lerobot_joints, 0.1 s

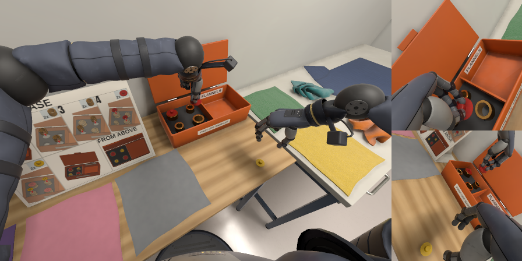R joints 77 93 -78 131 99 -53 -15, 384 -290 984, 0 0 -100, 64 77 0, 47, tips 15 16 125, 24 78 126, 6 78 126, -10 40 66, -21 39 60. L joints 103 10 -96 90 67 -75 75, 568 -71 1037, -1 1 -100, -99 16 1, 0, tips 15 -36 124, 25 -56 125, 5 -41 121, -10 -43 56, -22 -42 51. Torso joints 678. Base. Head -8 50. Camera 127 -12 1385, 64 -9 -77, -14 -99 0
{"right_j1.pos": 77.4, "right_j2.pos": 93.2, "right_j3.pos": -77.6, "right_j4.pos": 131.5, "right_j5.pos": 99.2, "right_j6.pos": -53.2, "right_j7.pos": -15.3, "right_grip.pos": 49, "right_thumb_x.pos": 15.3, "right_thumb_y.pos": 15.9, "right_thumb_z.pos": 124.7, "right_index_x.pos": 24.0, "right_index_y.pos": 77.6, "right_index_z.pos": 125.8, "right_middle_x.pos": 6.2, "right_middle_y.pos": 77.9, "right_middle_z.pos": 126.0, "right_ring_x.pos": -9.7, "right_ring_y.pos": 40.2, "right_ring_z.pos": 65.7, "right_little_x.pos": -20.9, "right_little_y.pos": 39.5, "right_little_z.pos": 59.7, "left_j1.pos": 102.8, "left_j2.pos": 9.5, "left_j3.pos": -96.1, "left_j4.pos": 89.7, "left_j5.pos": 67.3, "left_j6.pos": -75.2, "left_j7.pos": 75.5, "left_grip.pos": 0, "left_thumb_x.pos": 15.2, "left_thumb_y.pos": -35.7, "left_thumb_z.pos": 124.0, "left_index_x.pos": 25.1, "left_index_y.pos": -56.0, "left_index_z.pos": 125.3, "left_middle_x.pos": 5.2, "left_middle_y.pos": -40.9, "left_middle_z.pos": 121.4, "left_ring_x.pos": -10.1, "left_ring_y.pos": -43.3, "left_ring_z.pos": 55.8, "left_little_x.pos": -21.9, "left_little_y.pos": -41.6, "left_little_z.pos": 51.2, "t1.pos": 678.1, "forward.pos": 0.0, "left.pos": 0.0, "turn_left.pos": 0.0, "pan.pos": -7.9, "tilt.pos": 50.1}

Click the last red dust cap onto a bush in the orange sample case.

{"right_j1.pos": 77.4, "right_j2.pos": 93.2, "right_j3.pos": -77.6, "right_j4.pos": 131.5, "right_j5.pos": 99.3, "right_j6.pos": -53.2, "right_j7.pos": -15.3, "right_grip.pos": 49, "right_thumb_x.pos": 15.2, "right_thumb_y.pos": 16.0, "right_thumb_z.pos": 124.7, "right_index_x.pos": 23.9, "right_index_y.pos": 78.0, "right_index_z.pos": 125.8, "right_middle_x.pos": 6.3, "right_middle_y.pos": 78.2, "right_middle_z.pos": 126.0, "right_ring_x.pos": -9.8, "right_ring_y.pos": 40.2, "right_ring_z.pos": 65.5, "right_little_x.pos": -21.0, "right_little_y.pos": 39.5, "right_little_z.pos": 59.4, "left_j1.pos": 100.0, "left_j2.pos": 8.0, "left_j3.pos": -97.4, "left_j4.pos": 88.0, "left_j5.pos": 64.1, "left_j6.pos": -73.1, "left_j7.pos": 76.7, "left_grip.pos": 0, "left_thumb_x.pos": 17.6, "left_thumb_y.pos": -50.1, "left_thumb_z.pos": 119.3, "left_index_x.pos": 21.1, "left_index_y.pos": -43.4, "left_index_z.pos": 120.2, "left_middle_x.pos": 5.3, "left_middle_y.pos": -38.7, "left_middle_z.pos": 119.9, "left_ring_x.pos": -10.2, "left_ring_y.pos": -43.6, "left_ring_z.pos": 55.5, "left_little_x.pos": -21.2, "left_little_y.pos": -40.8, "left_little_z.pos": 51.8, "t1.pos": 678.1, "forward.pos": 0.0, "left.pos": 0.0, "turn_left.pos": 0.0, "pan.pos": -7.9, "tilt.pos": 50.0}
